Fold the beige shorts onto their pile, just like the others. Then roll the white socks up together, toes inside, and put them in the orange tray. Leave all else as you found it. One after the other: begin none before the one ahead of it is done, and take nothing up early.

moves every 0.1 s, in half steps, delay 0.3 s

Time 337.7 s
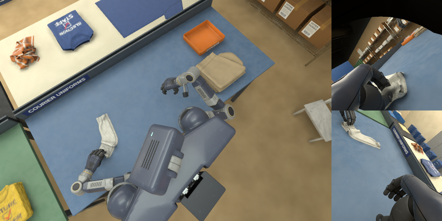C571 R506761369500600500400500508044t515517624i521576625m504576625r487577622l472579609e584749330 L398799278519580557472560425001t516456621i521440625m504441624r487444622l472442609e451778239

hold
Lt501487495
L501500497m500505498l500501500
Li500512496
L500494496494500501500i500513496r500501500
L500488496488500503500
L500484496484500505500t501486494
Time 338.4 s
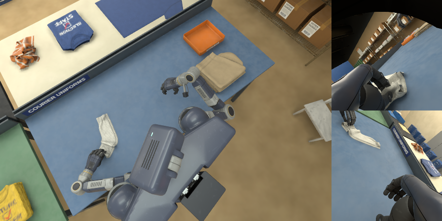C571 R506761369500600500400500508044t515517624i521576625m504576625r487577622l472579609e584749330 L398799278519580557472560425001t516456621i520440625m504441625r487445622l472443609e451778239

L501484495482500506500m500505498l500501500
L500484496481500507500
L500484496479500508500i499513495
L501484497477500509500r500501500e497500495
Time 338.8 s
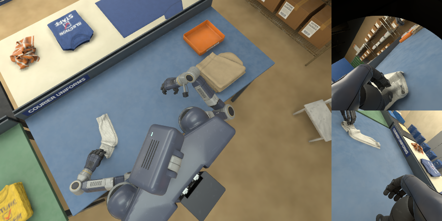C571 R506761369500600500400500508044t515517624i521576625m504576625r487577622l472579609e584749330 L397797277517584551471554421001t516457622i521441626m504441625r487446622l472443609e451778239

L503486501477500509500m501505498
L502486503476500510500
L501486506475498508500
L502486508475498508500
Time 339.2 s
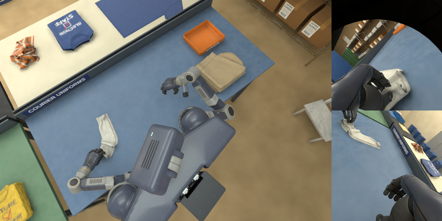C571 R506761369500600500400500508044t515517624i521576625m504576625r487577622l472579609e584749330 L397794276511593534468536413000t516457622i521441625m504442624r487446622l472444609e451778238

L505486509473498509500
L506486510471496510500
L504488511471496510500
L504490514469496511500e490498503
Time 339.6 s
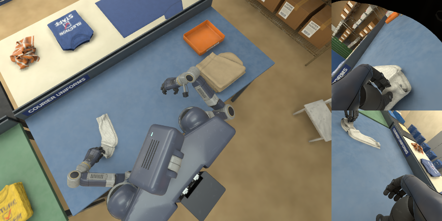C571 R506761369500600500400500508044t515517624i521576625m504576625r487577622l472579609e584749330 L397792277505598518467519408000t516457622i521441625m504442624r487447622l472444609e450777240

L505492516469494511500e486498496
L504492514471494510500e480498493
L504492514470496508500e468496484
L505496513472496507500e455496475
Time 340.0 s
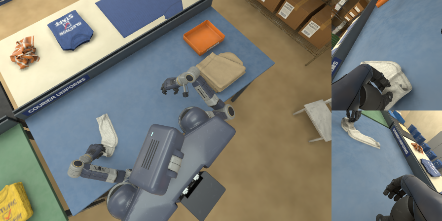C571 R506761369500600500400500508044t515517624i521576625m504576625r487577622l472579609e584749330 L398789279497600495469495405000t516457622i521441625m504442624r487447622l472444609e449777241

L504498514475496508500e448492470
L505498516475496508500e438486469
L506500515472498507500e427476471
L505502513471498506500e418468474
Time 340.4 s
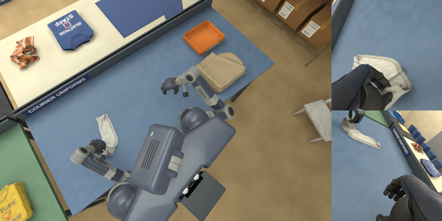C571 R506761369500600500400500508044t515517624i521576625m504576625r487577622l472579609e584749330 L398788282491596473474471408000t516457622i521441625m504442624r487447622l472444609e442776238

L505502513471496506500e412458484
L505504513469496507500e415448497
L505504516469496507500e423442511
L504504514471496506500e433440523
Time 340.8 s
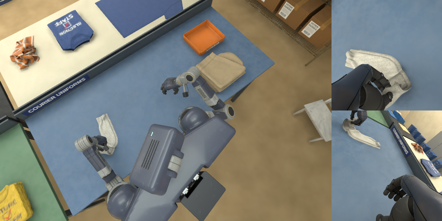C571 R506761369500600500400500508044t515517624i521576625m504576625r487577622l472579609e584749330 L399788285486586450479448417000t516457622i521441625m504442624r487447622l472444609e422769231

L504504514471496506500e444442531
L504502514473494505500e453444539
L504502514474494504500e465448544
L504502514475496505500e475450547
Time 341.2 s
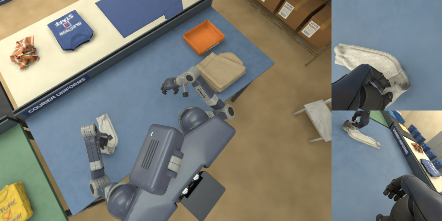C571 R506761369500600500400500508044t515517624i521576625m504576625r487577622l472579609e584749330 L400788287484572433484431429000t516457622i521441625m504442624r487447622l472444609e409759234

L504502514475496505500e483454550
L503504512477496504500e490458550
L502504511479496503500e496464549
L502502511479496503500e502468547
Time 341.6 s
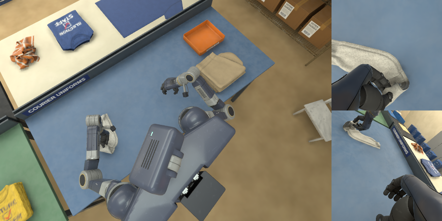C571 R506761369500600500400500508044t515517624i521576625m504576625r487577622l472579609e584749330 L400788291485554417490416447000t516457622i521442625m504442624r487447622l472444609e401745246

L501502509480496502500e505470548
L501502509483498503500e509474543
L502504508485498502500e512478540
L503502505487498501500e513484534
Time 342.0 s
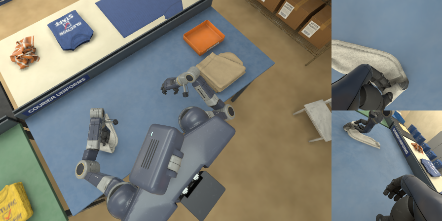C571 R506761369500600500400500508044t515517624i521576625m504576625r487577622l472579609e584749330 L401788293486538408494407463000t516457622i521442625m504442624r487447622l472444609e401738256

L501500502494498501500
hold
hold
hold
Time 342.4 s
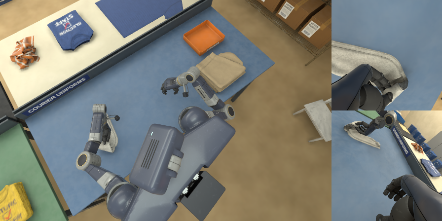C571 R506761369500600500400500508044t515517624i521576625m504576625r487577622l472579609e584749330 L401789295487528405496404472000t516457622i521442625m504443624r487447622l472444609e403735262

hold
L500506500496500500500
L499514503491498501500
L500518507494496501500
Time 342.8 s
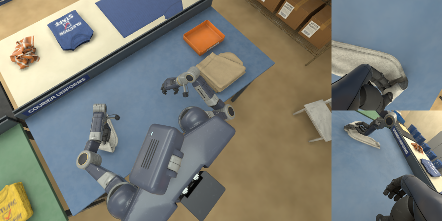C571 R506761369500600500400500508044t515517624i521576625m504576625r487577622l472579609e584749330 L401789295488527405497404473000t516457622i521442625m504443624r487447622l472444609e403735263

L500516512501494502500
L499512514512492500500
L500508516522490498500
L501504513528490500500
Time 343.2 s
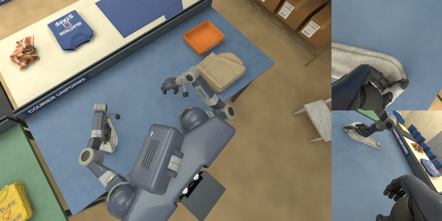C571 R506761369500600500400500508044t515517624i521576625m504576625r487577622l472579609e584749330 L401792297490523403498403477000t516457622i521442625m504443624r487447622l472444609e407735267

L502504511528490500500
L500502507523492500500
L500500504519494501500
L501500502512498500500
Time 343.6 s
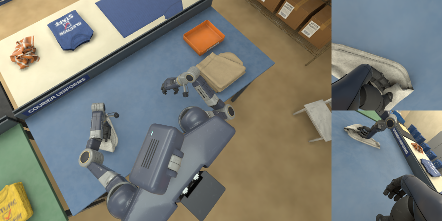C571 R506761369500600500400500508044t515517624i521576625m504576625r487577622l472579609e584749330 L401794301497539408499408461000t516457622i521442625m504443624r487447622l472444609e403736262

hold
hold
hold
hold
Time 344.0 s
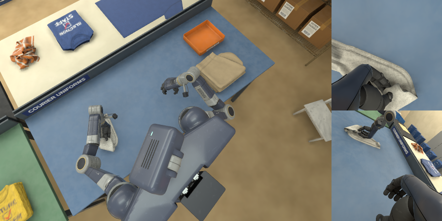C571 R506761369500600500400500508044t515517624i521576625m504576625r487577622l472579609e584749330 L401795302500549413501413451000t516457622i521442625m504442624r487447622l472444609e402737258

L500498496
hold
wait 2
L499498491497500499500
L500496484493498500500
